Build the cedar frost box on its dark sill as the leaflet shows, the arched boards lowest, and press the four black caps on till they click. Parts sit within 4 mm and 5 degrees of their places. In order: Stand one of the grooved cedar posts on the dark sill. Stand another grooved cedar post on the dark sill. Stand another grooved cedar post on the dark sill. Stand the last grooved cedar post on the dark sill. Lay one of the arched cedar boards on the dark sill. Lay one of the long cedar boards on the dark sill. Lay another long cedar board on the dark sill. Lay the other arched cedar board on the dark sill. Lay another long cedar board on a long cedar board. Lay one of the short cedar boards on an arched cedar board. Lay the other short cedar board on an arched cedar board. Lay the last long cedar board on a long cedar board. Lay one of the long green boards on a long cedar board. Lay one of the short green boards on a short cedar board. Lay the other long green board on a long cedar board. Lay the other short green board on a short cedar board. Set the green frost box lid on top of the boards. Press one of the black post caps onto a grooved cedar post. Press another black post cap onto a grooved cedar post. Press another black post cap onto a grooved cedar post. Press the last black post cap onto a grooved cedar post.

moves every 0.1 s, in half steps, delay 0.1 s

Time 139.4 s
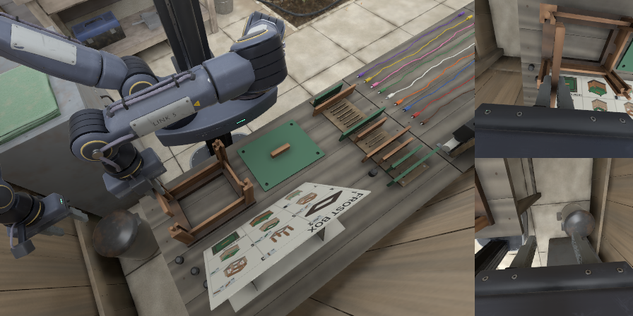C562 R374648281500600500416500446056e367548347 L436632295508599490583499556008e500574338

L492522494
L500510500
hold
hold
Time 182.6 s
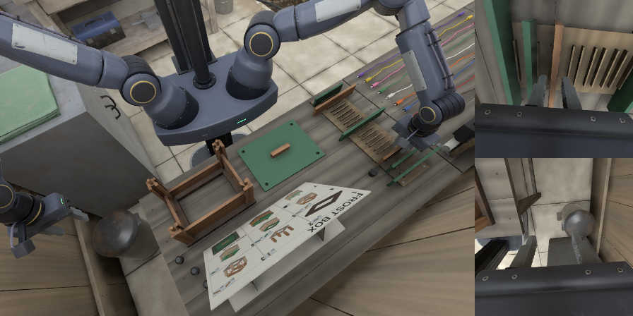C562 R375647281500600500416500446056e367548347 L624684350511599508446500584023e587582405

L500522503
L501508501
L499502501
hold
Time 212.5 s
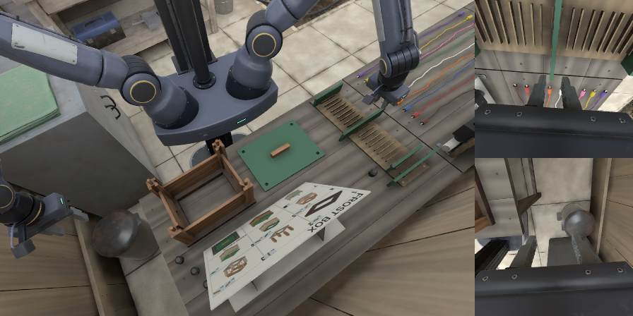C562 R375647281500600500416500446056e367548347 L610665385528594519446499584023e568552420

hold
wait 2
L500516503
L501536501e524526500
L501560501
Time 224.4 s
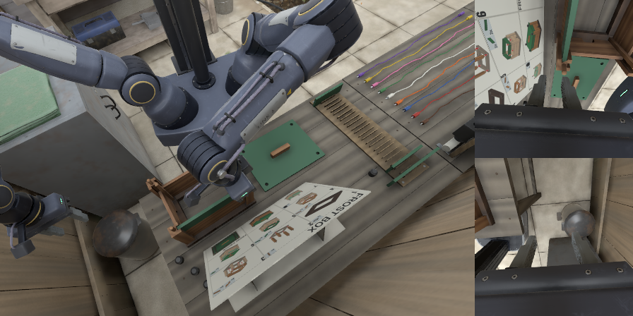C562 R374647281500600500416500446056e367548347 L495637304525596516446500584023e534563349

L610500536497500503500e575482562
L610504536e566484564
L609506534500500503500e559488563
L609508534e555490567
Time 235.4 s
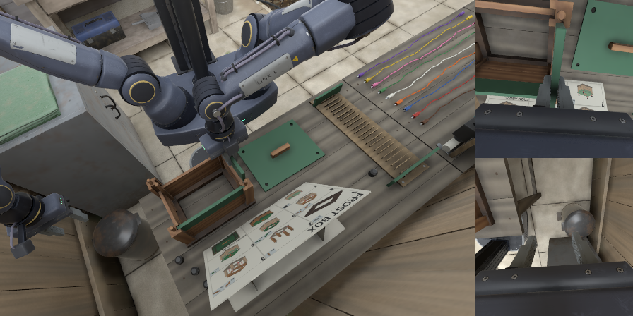C562 R374647281500600500416500446056e367548347 L482645323508599488584500555008e546561357

L500510503
L500510503
L501510504
L503510503
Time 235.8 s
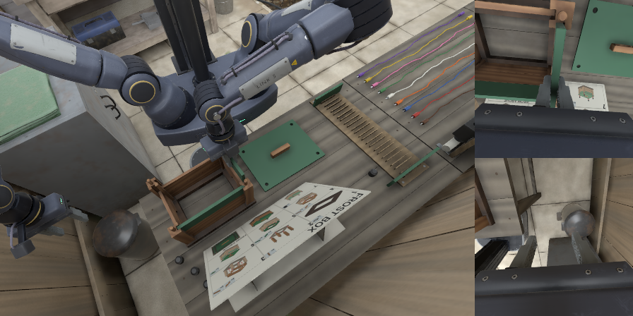C562 R374647281500600500416500446056e367548347 L482648323507599488584500555008e546562356

L501510501
L500508503
hold
hold
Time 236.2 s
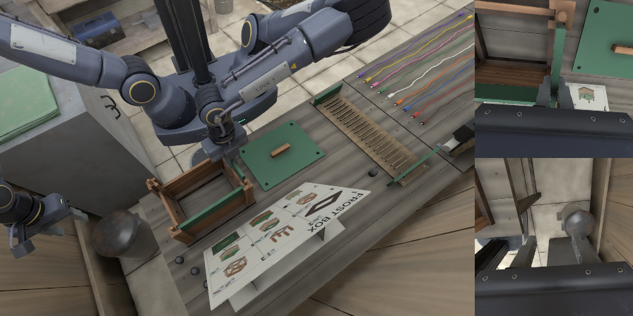C562 R374647281500600500416500446056e367548347 L482650323508599488584500555008e546563355

hold
L501506501
L501516501
L501530504
L501538504e501524483
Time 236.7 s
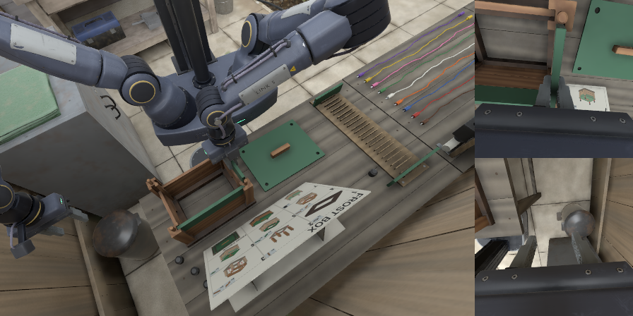C562 R374647281500600500416500446056e367548347 L482652323507599488584500555008e546564354

L500538503
L501530501
L501518501
L500510503
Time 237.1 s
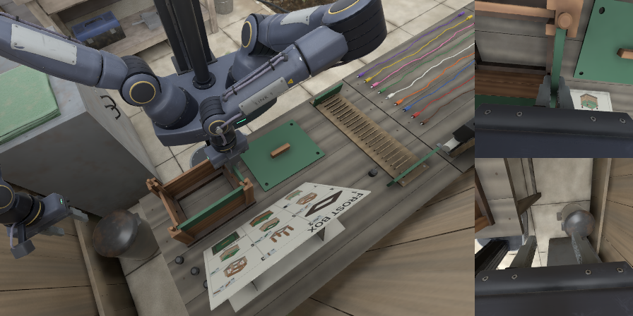C562 R374647281500600500416500446056e367548347 L482659323508599488584500555008e545568351

hold
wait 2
L503498503500500500515
hold
hold
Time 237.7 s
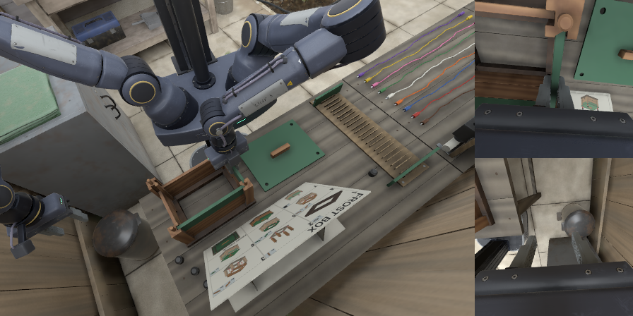C562 R374647281500600500416500446056e367548347 L482660323507599489584500555008e545569351

hold
hold
hold
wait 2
L501482501
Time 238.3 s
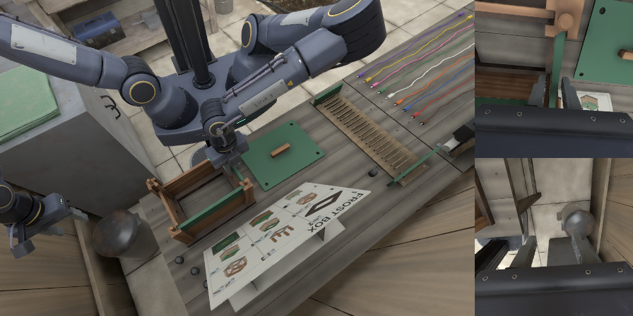C562 R374647281500600500416500446056e367548347 L482660323508599489584500555023e545569351

L501462501
L510440502499494499500
L522426504499488499500
L545426505499478499500e526462552
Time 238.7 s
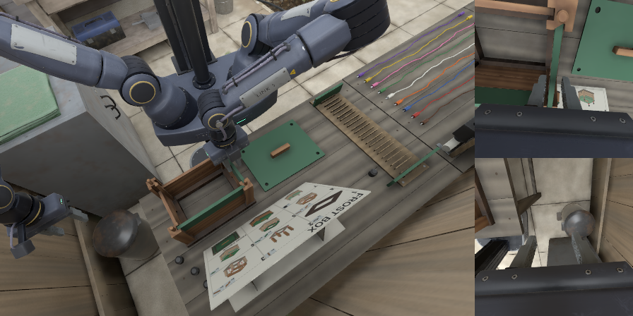C562 R374648281500600500416500446056e367548347 L483651323508599488582500557023e546565354

L568438506499470496500e532468557
L589452509500464494500
L604462511500464494500
L614472513500464494500
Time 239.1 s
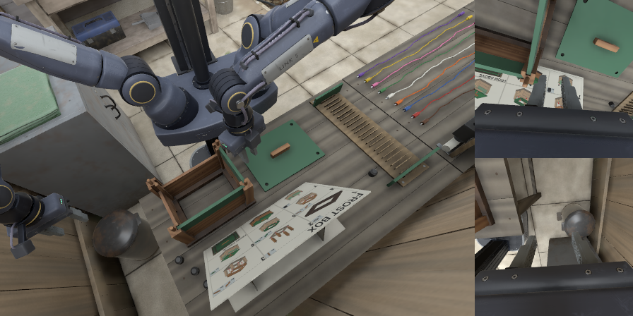C562 R374648281500600500416500446056e367548347 L498639324513599490568498573023e552557366

L615480515500466494500
L617486513497470494500e532484574
L617492516499472496500
L620494516499472496500
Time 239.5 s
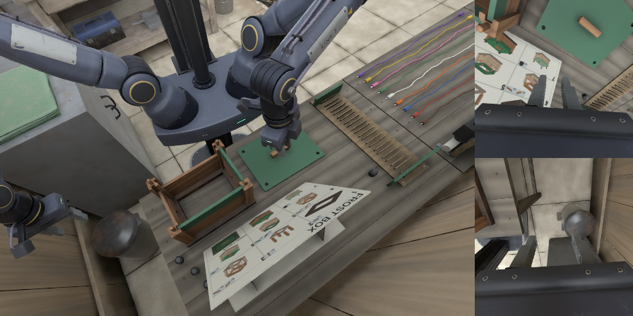C562 R374647281500600500416500446056e367548347 L522636326519598493549497587023e560552383

L620498516499472496500
L618502515500474494500
L615504515500474494500e514502539
L618506515499474496500e515506535
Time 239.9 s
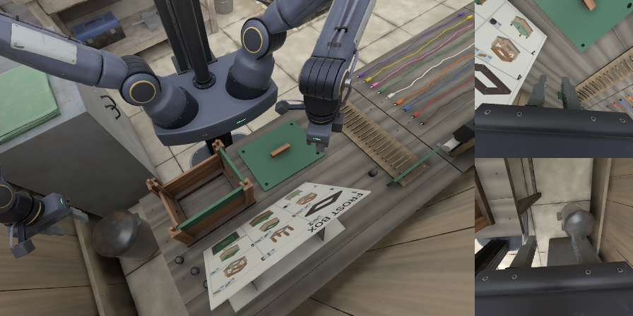C562 R374647281500600500416500446056e367548347 L546636329522597497531495595023e563550396

L617510516499474496500e515508529
L617512516499476496500e516512521
L620514516499474496500e519516515
L614516516499474496500e521520508
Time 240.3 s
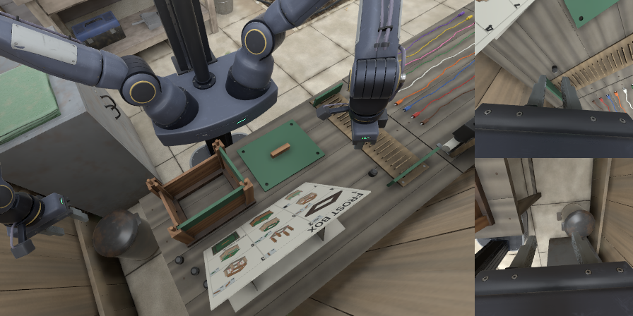C562 R374647281500600500416500446056e367548347 L571638331525597501513496599023e567551402

L614520516500476494500e524524503
L614522516500474494500e526528499
L614524516497474494500e527532494
L614528516497472494500e527536492
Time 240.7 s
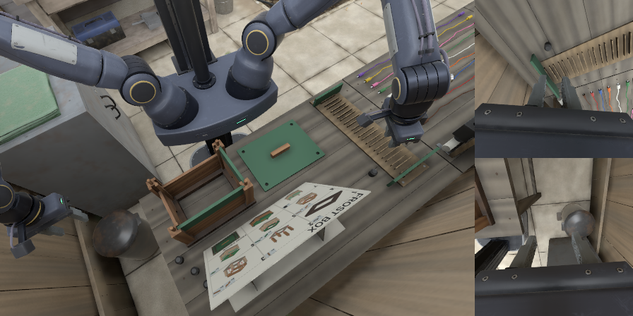C562 R375647281500600500416500446056e367548347 L595642333527596506494496600023e572556403

L612530517499472496500e530542486
L610534514500470494500e531548480
L608538516499468493500e532554476
L603546515499466493500
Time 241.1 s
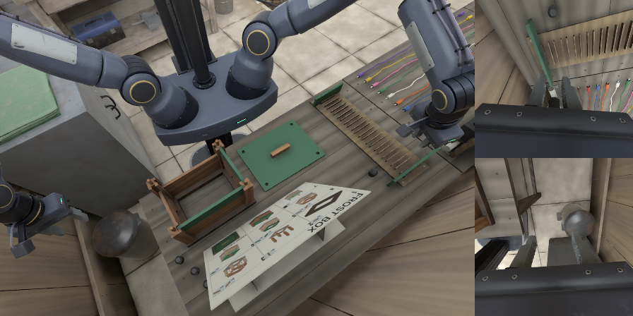C562 R375647281500600500416500446056e367548347 L619649336528595511473497596023e578565400

L597550515499466493500
L577554511497468494500
L556552509497474494500
L534540505499484496500
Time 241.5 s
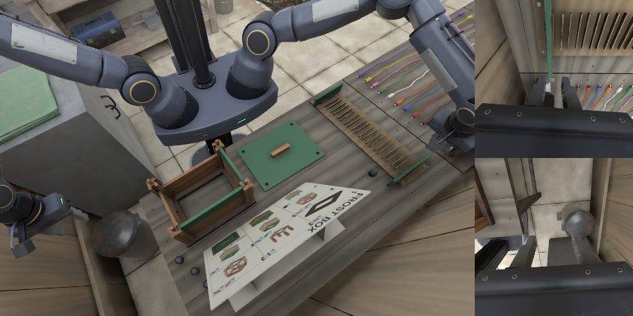C562 R375647281500600500416500446056e367548347 L637660339528594517451499587023e583578394

L515528502500492497500
hold
L499502501
hold
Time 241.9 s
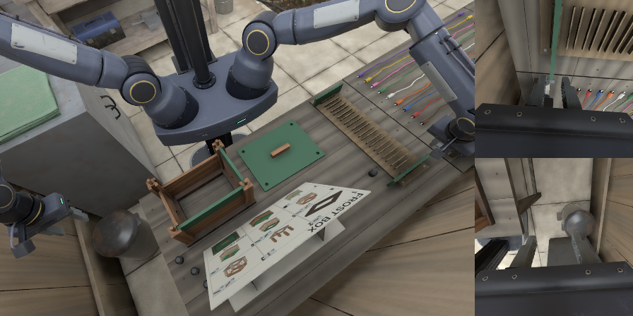C562 R375647281500600500416500446056e367548347 L641665339529594519446500584023e585583391

hold
hold
hold
L497498500
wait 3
